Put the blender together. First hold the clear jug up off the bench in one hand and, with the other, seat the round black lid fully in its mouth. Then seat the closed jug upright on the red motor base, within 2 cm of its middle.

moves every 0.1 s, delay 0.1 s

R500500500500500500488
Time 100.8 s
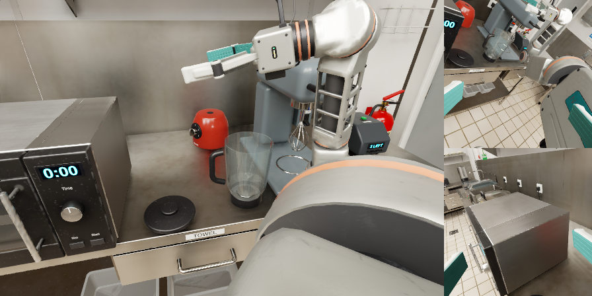C528 R488519372406524523522494597144e563586369 L422537255568526569572459444144e377589162

R497506499498500498500
R493514498495500495473
R487529497490500489500
R482543496486501483484
R478557497483501478500
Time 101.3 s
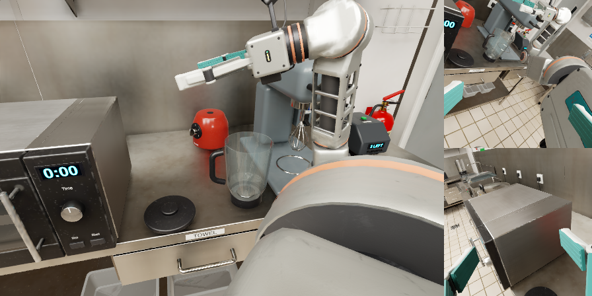C528 R485526371409535520522501598104e565585368 L422537255568526568572459444144e377589162

R478568499483502473480
R480576503485503471500e515485500
R483580506489503471500
R486581509492504474500
R489580512496504478500
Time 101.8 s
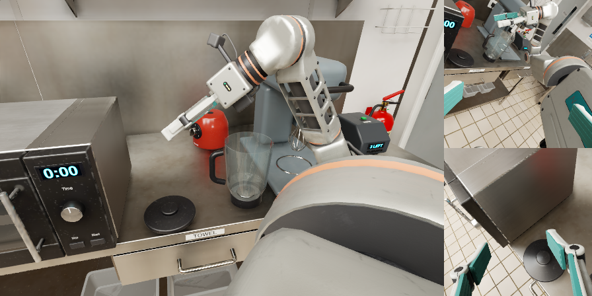C528 R476557372430570513528511595084e572579368 L422537255568526569572459444144e377589162

R491580513499505482500
R491580513501505487500e507520488
R490575512503505492500e505530484
R490569509505505496500e505537480
R491556506506504499500e507531480
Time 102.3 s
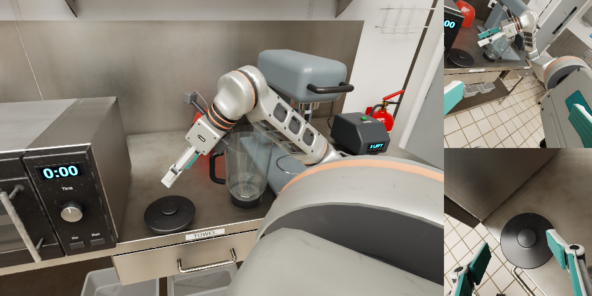C528 R472589378445581517536505593084e575587363 L422537255568527569572459444144e377589162

R493543503506503501500e511520482
R495527502504502501500e510509489
hold
hold
hold
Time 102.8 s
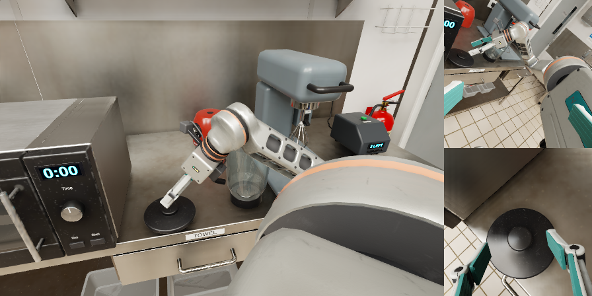C528 R470600379445580523539500592084e578592358 L422537255568526568572459444144e377589162

hold
R497506501500500500496
R493513503500500500492
R489522504e498506497
R486528506500501500489e500502499
R486530505e500503498
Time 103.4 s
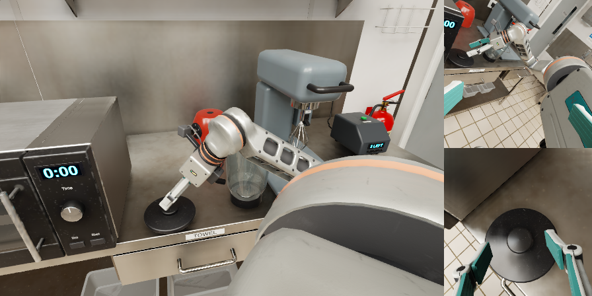C528 R468605379445580523539500592073e577593358 L422537255568526568572459444144e377589162

R487529505500500500497e499506497
R491523503e498508496
R494516502
R497510501
R498505501500500501460
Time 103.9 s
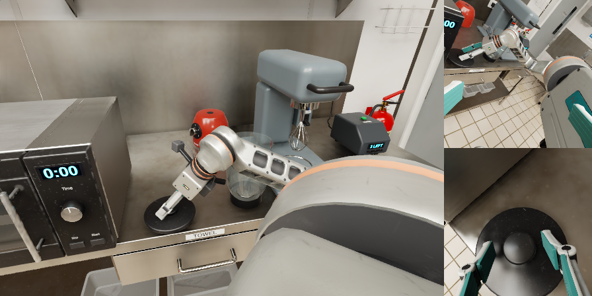C528 R463615381445580523539500592070e577596357 L422537255568526568572459444144e377589162

R499502501500500501460
R499501500500500500468
hold
hold
R499498500
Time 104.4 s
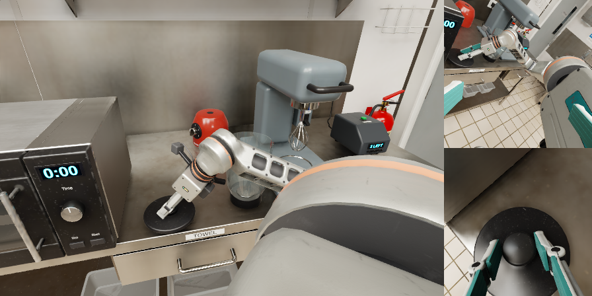C528 R463615381445580523539500592050e576596357 L422537255568526568572459444144e377589162

R500495500
R500488500
R500482500
R500484500
hold
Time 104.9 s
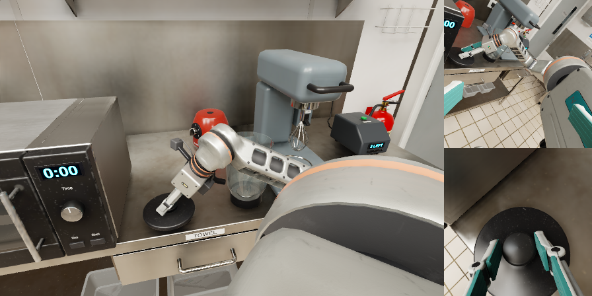C528 R463611381445580523539500592050e576593359 L422537255568526568572459444144e377589162

hold
hold
hold
R501493500
R501485500
R501474500500499500500
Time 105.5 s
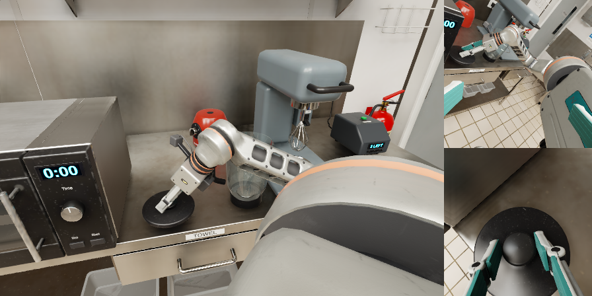C528 R463609381445580523539500592050e576591360 L422537255568526568572459444144e377589162

R501466500500498500500
R500456500
R500448500500497500500e492468519
R499440500500497500500
R497438500500496501500
